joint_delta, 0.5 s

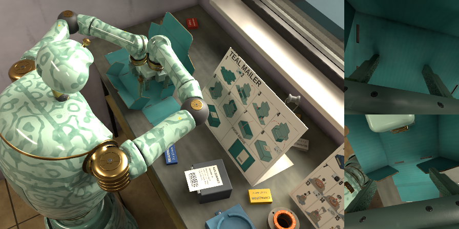R joints 102 8 -82 85 142 -123 43, 466 22 103, -17 3 -98, 97 -20 -17, 106. L joints 104 37 -99 103 119 -98 84, 509 156 15, 1 0 -100, -20 -98 0, 87. Torso joints 235. Base. Camera -88 -685 1116, 41 44 -80, 73 -68 0

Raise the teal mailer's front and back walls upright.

R484508504553430505528501 L492496495496490503500503 T499 B500500500
